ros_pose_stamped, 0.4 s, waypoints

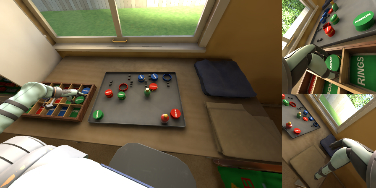R 298 -363 342, -1 0 -100, 92 39 -1, 81, tips 13 -10 103, 18 89 104, 3 90 105. L 314 524 40, 0 0 -100, -84 54 0, 36, tips 13 -5 105, 13 -70 105, 5 -38 52. Camera 156 27 549, 51 22 -83, 32 -95 -6
right_pose: {position: {x: 0.2978, y: -0.3628, z: 0.3419}, orientation: {x: -0.554, y: -0.832, z: 0.003, w: 0.002}}
right_gripper: {position: 0.0806}
right_thumb: {thumb_x: 0.0126, thumb_y: -0.0104, thumb_z: 0.1033}
right_index: {index_x: 0.0178, index_y: 0.0890, index_z: 0.1043}
right_middle: {middle_x: 0.0034, middle_y: 0.0896, middle_z: 0.1053}
left_pose: {position: {x: 0.3141, y: 0.5237, z: 0.0399}, orientation: {x: -0.481, y: 0.877, z: 0.001, w: 0.001}}
left_gripper: {position: 0.0361}
left_thumb: {thumb_x: 0.0131, thumb_y: -0.0052, thumb_z: 0.1046}
left_index: {index_x: 0.0126, index_y: -0.0702, index_z: 0.1054}
left_middle: {middle_x: 0.0051, middle_y: -0.0376, middle_z: 0.0523}

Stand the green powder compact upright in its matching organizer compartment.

right_pose: {position: {x: 0.2978, y: -0.3627, z: 0.3420}, orientation: {x: -0.554, y: -0.832, z: 0.003, w: 0.003}}
left_pose: {position: {x: 0.3149, y: 0.5234, z: 0.0297}, orientation: {x: -0.481, y: 0.876, z: 0.001, w: 0.001}}
left_gripper: {position: 0.0210}
left_thumb: {thumb_x: 0.0131, thumb_y: -0.0152, thumb_z: 0.1046}
left_index: {index_x: 0.0136, index_y: -0.0612, index_z: 0.1054}
left_middle: {middle_x: 0.0051, middle_y: -0.0376, middle_z: 0.0522}
